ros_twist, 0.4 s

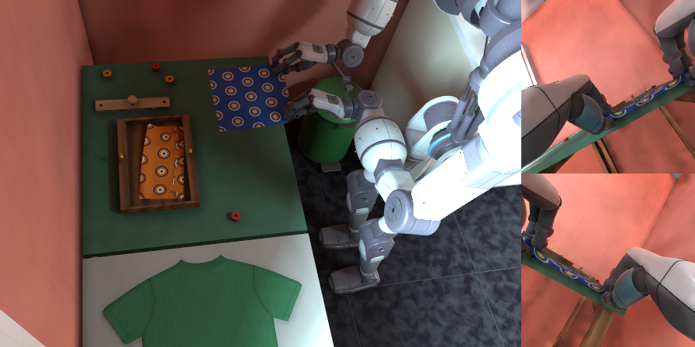R 337 -438 17, 82 0 -57, 57 -1 82, 0, tips 22 44 153, 30 63 155, 6 63 155. L 335 -251 17, 82 0 -57, -57 0 -82, 0, tips 22 -47 154, 30 -65 156, 6 -62 155. Base. Camera 724 698 1349, -17 -48 -86, -98 16 11

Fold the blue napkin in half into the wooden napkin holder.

right_twist: {linear: {x: -0.010, y: 0.002, z: 0.010}, angular: {x: 0.00, y: 0.00, z: 0.00}}
right_gripper: {position: 0.000}
right_thumb: {thumb_x: 0.002, thumb_y: 0.034, thumb_z: -0.010}
right_index: {index_x: -0.002, index_y: -0.020, index_z: -0.008}
right_middle: {middle_x: 0.000, middle_y: -0.013, middle_z: -0.006}
left_twist: {linear: {x: -0.012, y: -0.001, z: 0.010}, angular: {x: 0.00, y: 0.00, z: 0.00}}
left_gripper: {position: 0.000}
left_thumb: {thumb_x: 0.012, thumb_y: -0.090, thumb_z: -0.048}
left_index: {index_x: -0.004, index_y: 0.063, index_z: -0.031}
left_middle: {middle_x: 0.002, middle_y: 0.030, middle_z: -0.020}
cmd_vel: {linear: {x: 0.000, y: 0.000}, angular: {z: 0.000}}
